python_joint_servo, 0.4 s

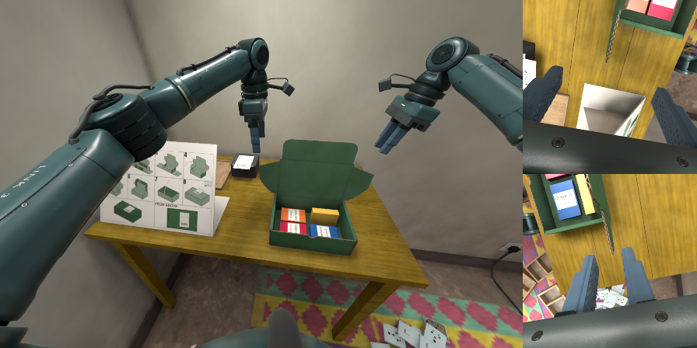R joints 95 36 -66 55 92 -109 -65, 580 -280 1069, 1 26 -97, 100 -5 0, 26. L joints 102 5 -79 42 93 -105 -54, 591 62 1067, 0 -7 -100, -100 4 0, 93. Torso joints 341. Base. Camera 117 9 1285, 81 8 -58, 10 -100 0
right.servo_j([1.663, 0.626, -1.145, 0.959, 1.606, -1.902, -1.127])
right.gripper.move(0.026)
left.servo_j([1.788, 0.088, -1.384, 0.728, 1.623, -1.828, -0.934])
left.gripper.move(0.093)
torso.move(0.341)
base.move(0.000, 0.000, 0.000)

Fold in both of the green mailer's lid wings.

right.servo_j([1.671, 0.621, -1.145, 0.949, 1.607, -1.908, -1.129])
left.servo_j([1.794, 0.082, -1.380, 0.716, 1.621, -1.835, -0.939])
torso.move(0.304)
